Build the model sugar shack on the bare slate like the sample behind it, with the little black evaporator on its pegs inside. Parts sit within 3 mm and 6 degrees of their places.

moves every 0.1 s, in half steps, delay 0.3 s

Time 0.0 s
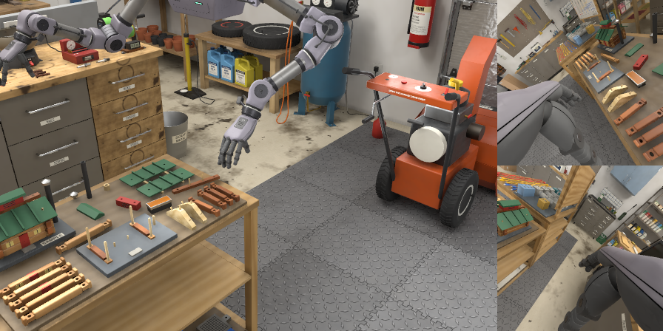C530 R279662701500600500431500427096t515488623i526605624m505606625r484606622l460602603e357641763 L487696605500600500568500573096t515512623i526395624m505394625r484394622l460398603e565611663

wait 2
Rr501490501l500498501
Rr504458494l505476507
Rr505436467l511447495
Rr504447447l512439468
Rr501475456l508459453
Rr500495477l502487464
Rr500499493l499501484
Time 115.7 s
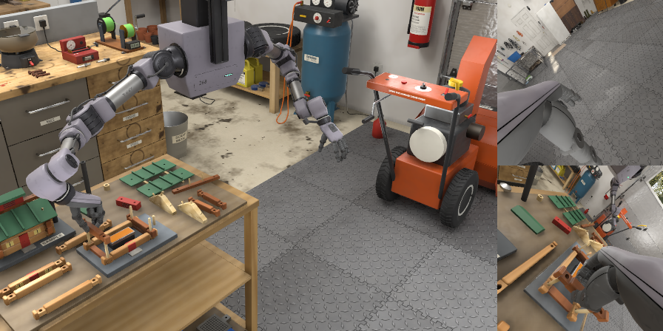C530 R379725551511598487560504580011t515535624i522562625m505560625r488542556l472539551e367669614 L588764735500600500436500577096t515512623i526395624m505394625r484394622l460398603e540679819

R500506500502500498500
R500508500
R500508500
R500508500
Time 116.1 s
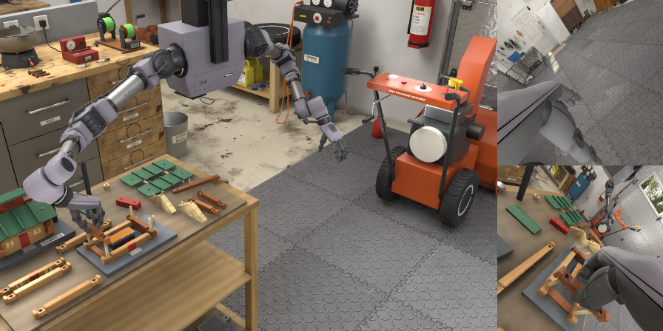C530 R379726551515598490562499578011t515535624i522562625m505560625r488542556l472539551e369670613 L588764735500600500436500576096t515512623i526395624m505394625r484394622l460398603e540679819

R500508500
R500506500
R500506500
hold
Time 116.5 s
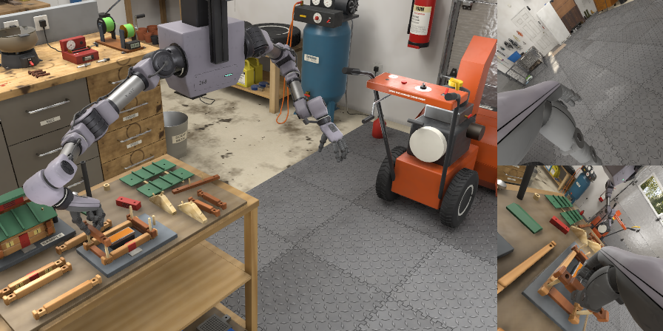C530 R379727551515598490562498579011t515535624i522562625m505560625r488542556l472539551e370671612 L588764735500600500436500576096t515512623i526395624m505394625r484394622l460398603e540679819

R500502500
hold
hold
R500514500t504531485i499483493m500483492r500501500l500501499
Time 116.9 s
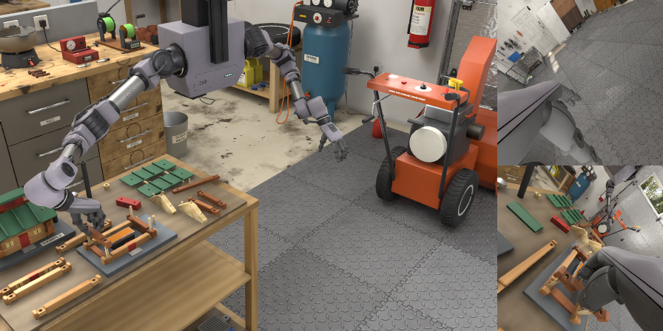C530 R379729551515598490562498579011t515535624i522562625m505560625r488542556l472539551e371672612 L588764735500600500436500576096t515512623i526395624m505394625r484394622l460398603e540679819

R500530500502500500500t504527489i499485495m500486494
R500538500t503523490i499487495m500487494
R500540500t503521492i499488496
R498536502t503519493m500488495
R500528504i499489496m500489495
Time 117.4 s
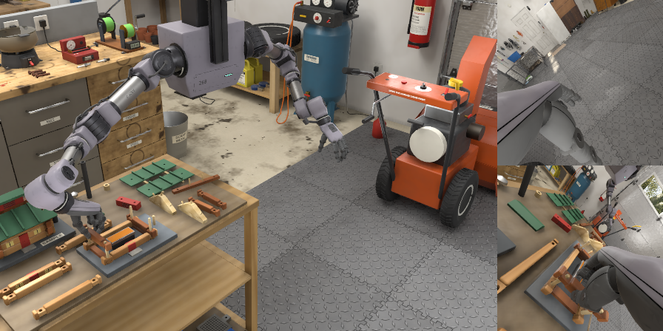C530 R379732551515598491562498579012t515534624i522562625m505561626r488543556l472540551e373674611 L588764735500600500436500576096t515512623i526395624m505394625r484394622l460398603e540679819

R500520502
R498514502
R498510500
R500508500t502517495i499492498m500492497
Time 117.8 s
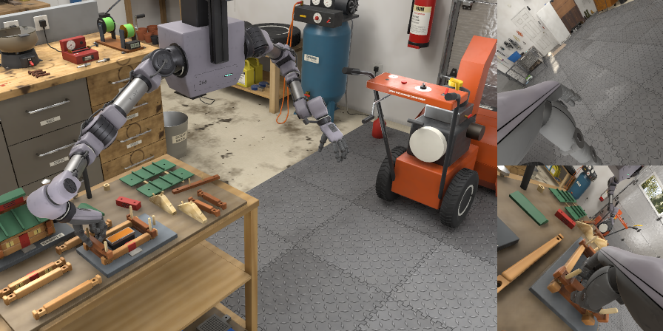C530 R379738551516598491562497579012t515533624i522562625m505560626r488543556l472540550e378677610 L588764735500600500436500576096t515512623i526395624m505394625r484394622l460398603e540679819

R500506502t501506498i500497499m500497499
Rt500499500i500501500m500501500
hold
Rt500499500i500501500m500501500
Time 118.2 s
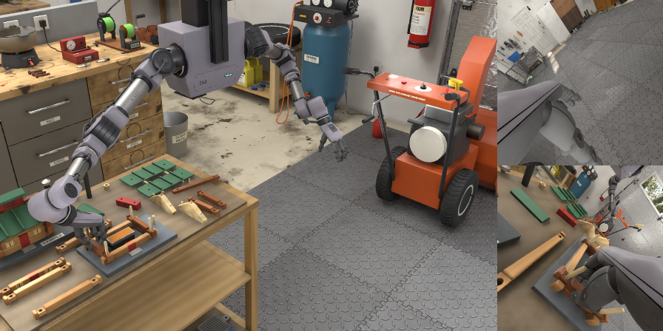C530 R379741551516598491562498579013t516533624i522561625m505560625r488543556l472540550e380677609 L588764735500600500436500576096t515512623i526395624m505394625r484394622l460398603e540679819

hold
Rt500498500i500503500m500503500
Rt500496500i500504500m500504500
Ri500503500
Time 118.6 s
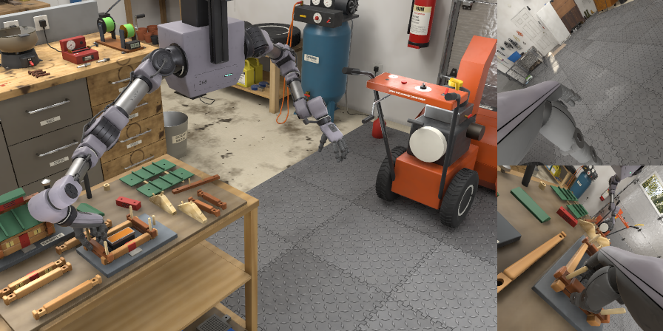C530 R379742552515598491562498579017t515531625i522563625m505562626r488543556l472540550e380677609 L588764735500600500436500576096t515512623i526395624m505394625r484394622l460398603e540679819

Ri500501500m500503500r500499502l500499502
R500496500i500499500m500503500
R500482500i500498500r500499502 L500500500
R498466498i500499500r500499503l500499502
R498460496498506500500m500499500r500499505l500499504
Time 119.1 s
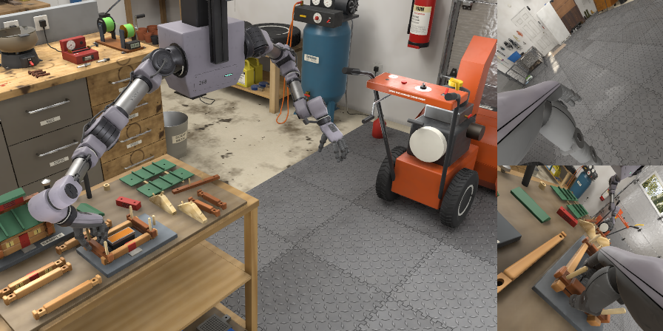C530 R379742552515598491562498579024t515527625i522567625m505565626r488543556l472540551e380677609 L588764735500600500436500576096t515512623i526395624m505394625r484394622l460398603e540679819

R500458494496514500500i500501500m500499500r500499505l500499505
R506454488494524502500r500499505l500499505
R511444476492532500500t500502500i500499500m500498500r500499504l500499504
R521438461492534500500t500505499m500497499r500500502l500499502
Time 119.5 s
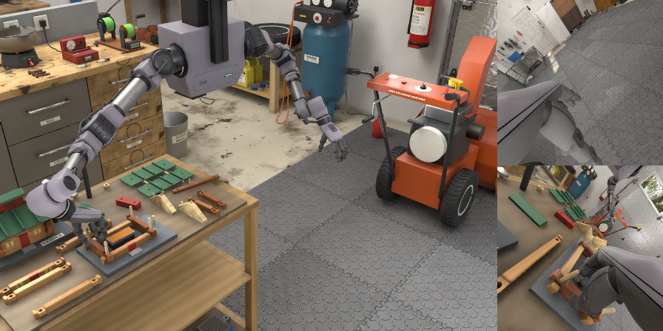C530 R379736551515598490563498578024t515527625i522565625m505567626r488541560l473539554e375675611 L588764735500600500436500576096t515512623i526395624m505394625r484394622l460398603e540679819

R526436451492532500500t500502500i500500501m500499500r500500501l500500501
R523452457492526500500i500500501
R515474470494518500500
R508490486t500499500i500499499
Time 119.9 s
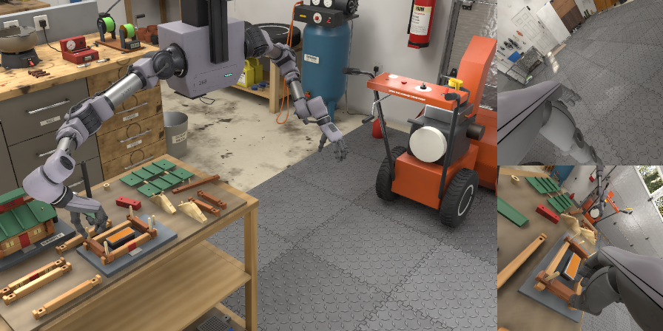C530 R381725546510598483578503563022t515528624i522565625m505565625r489540565l473537559e365667615 L588764735500600500436500576096t515512623i526395624m505394625r484394622l460398603e540679819

R504496494
R500500498500500500500
hold
B499500499
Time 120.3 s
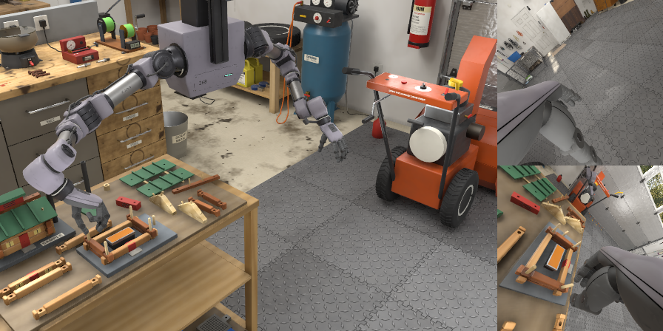C530 R385718539507597478585506552021t515529624i522565626m505565626r489540566l473538559e365665614 L588764735500600500436500576096t515512623i526395624m505394625r484394622l460398603e540679819

B493500489
B483498472
B473496455
B468495448
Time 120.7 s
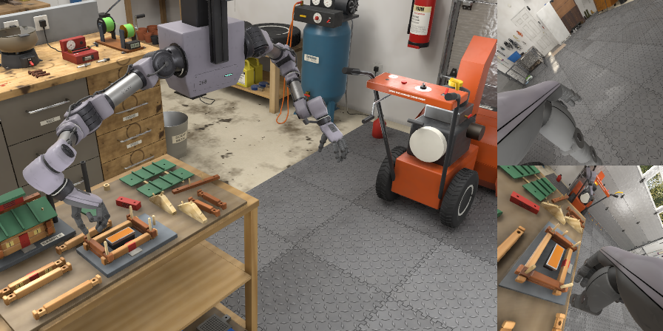C530 R384718539507597478585506552021t515529624i522565625m505565626r489540566l473538559e366665614 L588764735500600500436500577096t515512623i526395624m505394625r484394622l460398603e540679819

B471495453
B479496466
hold
hold
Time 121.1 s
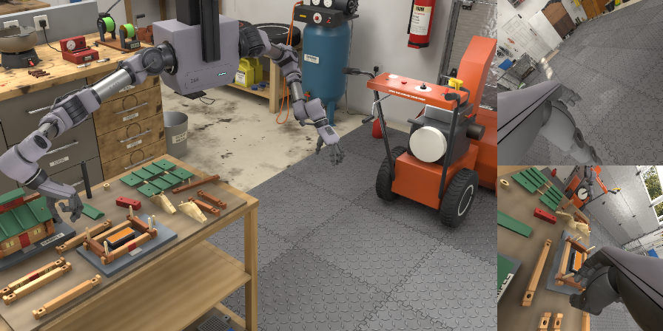C530 R362718552505597477590506543021t515529624i522565625m505565626r489540566l473538559e347665631 L583764728500600500443500582096t515512623i526395624m505394625r484394622l460398603e543679816

hold
hold
hold
hold
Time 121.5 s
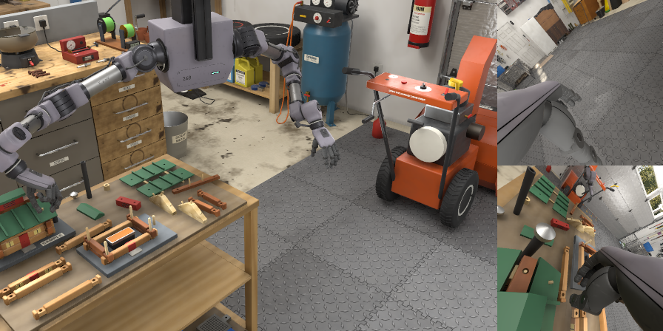C530 R343718565503597477593505536021t515529624i522565625m505565626r489540566l473538559e337665641 L577764723500600500450500586096t515512623i526395624m505394625r484394622l460398603e544679814

hold
hold
hold
hold
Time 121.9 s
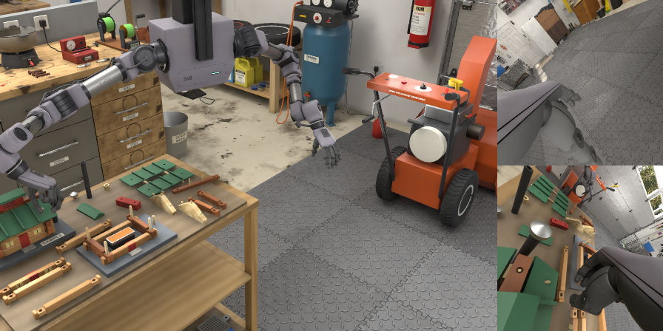C530 R343718564503597477593506536021t515529624i522565625m505565626r489540566l473538559e338665641 L577764723500600500450500586096t515512623i526395624m505394625r484394622l460398603e544679814

hold
R502502494498506500500
R504504488496514500500
R507508476494524500500
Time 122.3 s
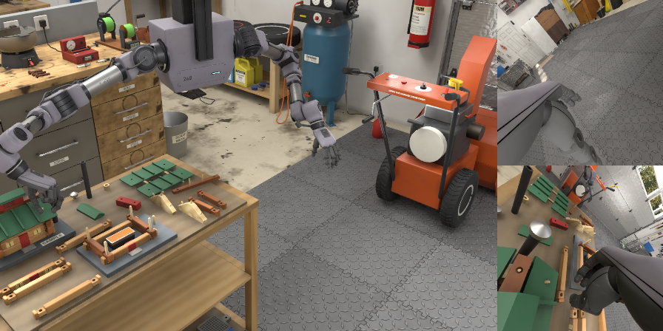C530 R343718564503597477593506536021t515529624i522565625m505565626r489540566l473538559e338665641 L577764723500600500450500586096t515512623i526395624m505394625r484394622l460398603e544679814

R511512464492530500500
R515520454492532500500
R516524445492532500500
R516528441492534500500
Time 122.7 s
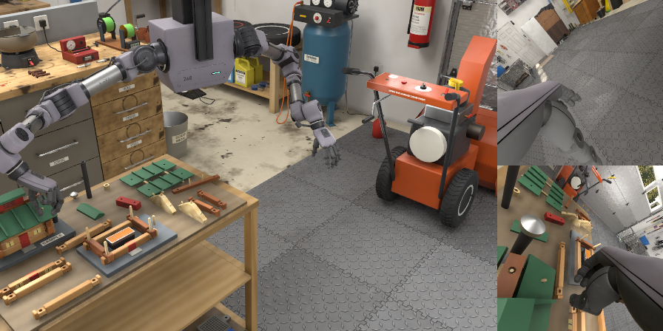C530 R344719561501597474596507527021t515529624i522565625m505565626r489540566l473538559e337665642 L577764723500600500450500586096t515512623i526395624m505394625r484394622l460398603e544679814

R514530440490536502500
R514530442490534504500
R514530442490534504500
R514530444492534504500
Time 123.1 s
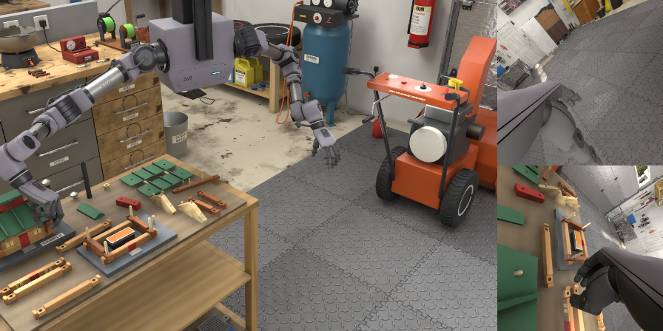C530 R347724550494595470600507502021t515529624i522565625m505565626r489540566l473538559e342671639 L577764723500600500450500586096t515512623i526395624m505394625r484394622l460398603e544679814

R512530446492534504500
R510530450492534506500
R511528454492534506500
R511526458492534506500
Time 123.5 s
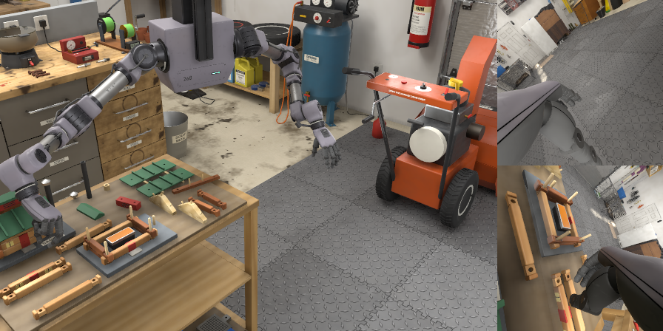C530 R349729539485593467598509480021t515529624i522565625m505565626r489540566l473538559e351678634 L577764723500600500450500586096t515512623i526395624m505394625r484394622l460398603e544679814

R511522466492534506500
R509520474494534508500
R507518482494532508500
R506516490494524506500
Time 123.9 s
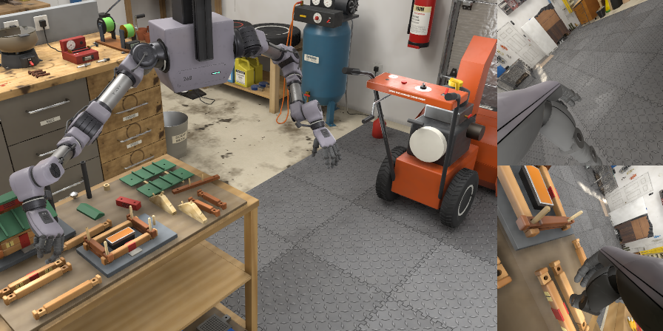C530 R351736528472591469588510453021t515529624i522565625m505565626r489540566l473538559e361683630 L577764723500600500450500586096t515512623i526395624m505394625r484394622l460398603e544679814

R502516496496516504500
R500514500
R498506500
hold
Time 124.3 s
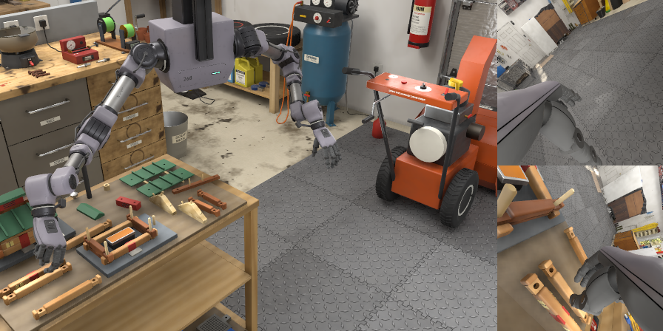C530 R353739524463588472576512436021t515529624i522565625m505565626r489540566l473538559e367687630 L578764723500600500450500586096t515512623i526395624m505394625r484394622l460398603e544679814

hold
hold
R500510498
R500520498
R502524498
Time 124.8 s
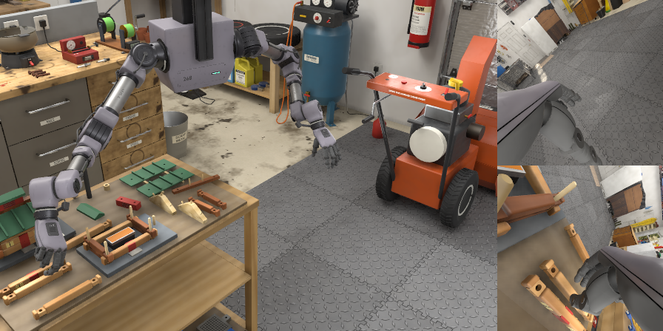C530 R353741524460588473572512432021t515529624i522565625m505565626r489540566l473538559e368688630 L577764723500600500450500586096t515512623i526395624m505394625r484394622l460398603e544679814

R502522500
R500516500
R500512498
R504512496
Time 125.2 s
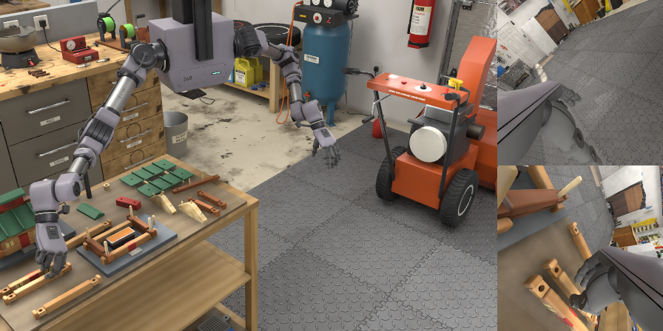C530 R353744524460588473573512432021t515529624i522565625m505565626r489540566l473538559e370688629 L577764723500600500450500586096t515512623i526395624m505394625r484394622l460398603e544679814

R508512494
R506508494
hold
hold
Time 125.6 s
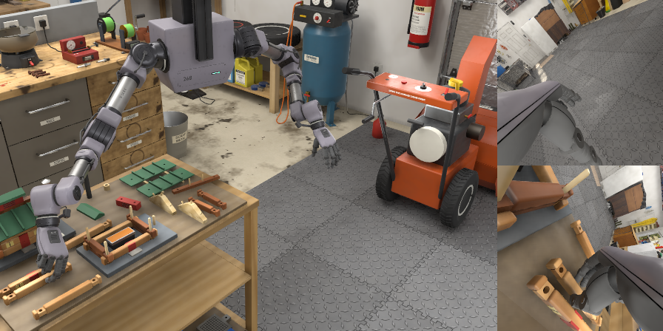C530 R353747523460588473573512432021t515528624i522565625m505565626r489540566l473538559e372688628 L577764723500600500450500586096t515512623i526395624m505394625r484394622l460398603e544679814

hold
Rt500504500i500498501m500496500
Rt500505500i500497501m500494500
Rt500505500i500496500
